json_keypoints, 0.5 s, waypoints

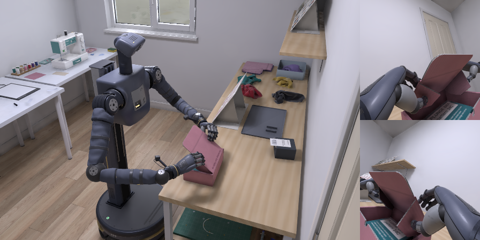R 531 -130 138, 26 82 -51, 54 31 78, 42, tips 15 18 124, 21 77 125, 4 73 125, -12 71 122, -28 71 110. L 514 71 142, 40 -77 -50, -62 17 -76, 17, tips 16 -27 124, 21 -60 123, 7 -58 126, -12 -55 122, -27 -57 109. Base. Camera 995 -1278 1085, -38 78 -50, 90 43 -1
{"right": {"points": [499.3, -228.8, 199.6, 513.9, -140.3, 114.0, 547.5, -120.7, 162.5], "thumb": [14.9, 17.6, 124.3], "index": [21.1, 76.5, 124.9], "middle": [4.3, 72.9, 124.9], "ring": [-12.4, 70.6, 122.0], "little": [-28.4, 70.6, 110.0]}, "left": {"points": [465.2, 162.9, 202.0, 502.0, 74.0, 128.0, 525.0, 67.8, 156.0], "thumb": [15.9, -27.4, 123.8], "index": [20.8, -60.4, 123.1], "middle": [7.0, -57.9, 126.3], "ring": [-12.4, -55.0, 121.6], "little": [-26.8, -57.1, 109.2]}, "base": [0.0, 0.0, 0.000]}

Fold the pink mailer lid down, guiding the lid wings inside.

{"right": {"points": [529.1, -273.5, 225.1, 512.9, -193.7, 131.8, 554.9, -167.5, 166.7], "thumb": [14.9, 18.6, 124.3], "index": [21.1, 74.6, 124.9], "middle": [4.3, 74.5, 125.4], "ring": [-12.4, 74.9, 121.9], "little": [-27.9, 76.8, 109.6]}, "left": {"points": [469.0, 167.8, 195.1, 505.5, 70.8, 133.7, 521.1, 70.1, 147.6], "thumb": [15.9, -29.4, 123.8], "index": [20.9, -55.7, 123.1], "middle": [6.2, -54.3, 125.5], "ring": [-12.4, -54.7, 121.7], "little": [-26.9, -56.8, 109.3]}, "base": [0.1, 0.0, 0.000]}
